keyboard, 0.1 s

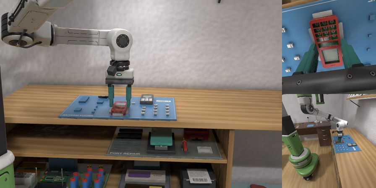R -72 332 1239, 0 100 0, -100 0 7, 50. Base. Camera 366, 0 23 97, 100 -1 0

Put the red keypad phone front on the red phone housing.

> f1 x3
